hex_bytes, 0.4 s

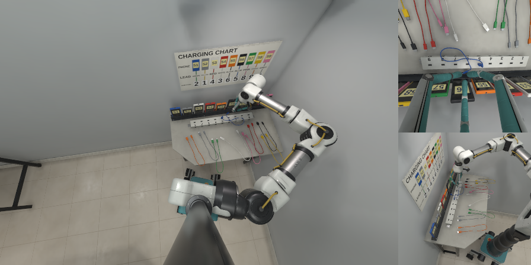R 255 915 529, -12 99 6, -93 -13 35, 16, tips 0 -14 199, 12 7 199, -12 8 199. Base. Camera 1082, 0 93 36, 100 1 0

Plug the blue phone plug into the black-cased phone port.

92B762A6D90480F7FFE7C800800800800800800800800800800800800
